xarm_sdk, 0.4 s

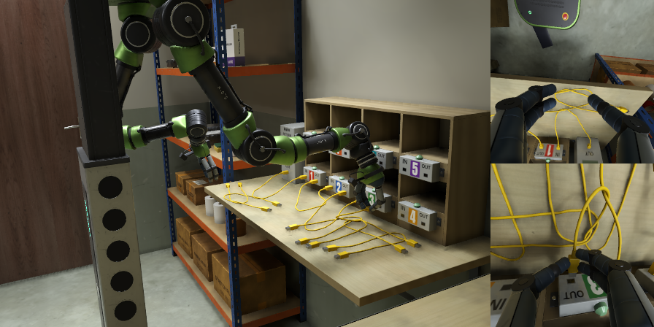R 648 -256 926, 13 18 -98, -16 97 16, 8, tips 0 -11 143, 12 13 146, -12 14 146. L 284 218 977, 27 0 -96, 0 100 0, 46, tips 0 32 145, 12 -32 146, -12 -31 146. Base. Camera -244 -1295 1402, 40 89 -23, 91 -42 -5
right.set_servo_cartesian([648.1, -255.7, 926.0, 170.8, 8.9, -171.9])
right.set_gripper_position(53)
right.move_thumb(0.0, -11.3, 143.3)
right.move_index(11.5, 13.1, 145.9)
right.move_middle(-11.5, 14.3, 146.3)
left.set_servo_cartesian([283.9, 218.0, 977.4, 180.0, 15.7, -179.8])
left.set_gripper_position(312)
left.move_thumb(0.0, 32.1, 145.0)
left.move_index(11.5, -31.6, 146.1)
left.move_middle(-11.5, -31.1, 146.3)
base.move(0.0, 0.0, 0.0)

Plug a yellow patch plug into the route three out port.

right.set_servo_cartesian([662.6, -256.2, 925.6, 170.7, 9.1, -171.9])
right.set_gripper_position(0)
right.move_thumb(0.0, 7.1, 134.2)
right.move_index(11.5, -3.0, 138.8)
right.move_middle(-11.5, -2.8, 139.2)
left.set_servo_cartesian([283.8, 218.1, 977.4, 180.0, 15.8, -179.8])
left.set_gripper_position(313)
left.move_thumb(0.0, 32.7, 145.1)
left.move_middle(-11.5, -31.4, 146.3)
base.move(0.1, 0.0, 0.0)
